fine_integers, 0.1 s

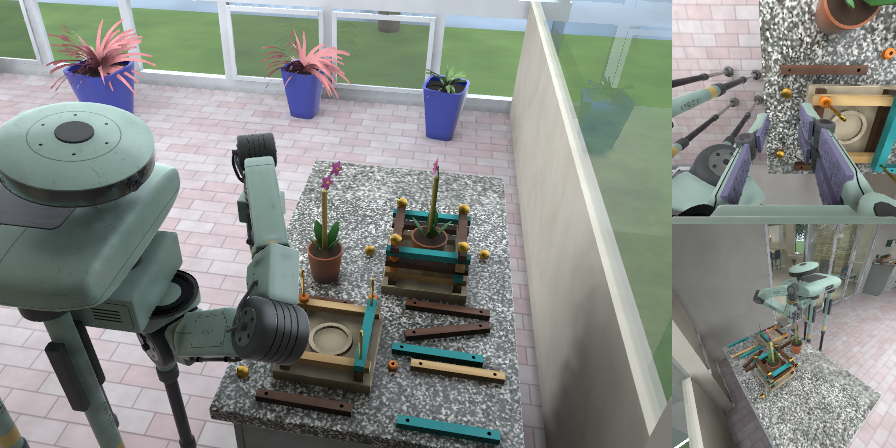R 379 169 179, 0 0 -100, 100 -1 0, 35. Base. Camera 687 -761 967, -14 80 -59, 99 17 0
37923,16920,17853,22375,22043,47,3526,0,0,0

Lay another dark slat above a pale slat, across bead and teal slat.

37937,17123,17806,22354,22028,19,3526,1,2160,1
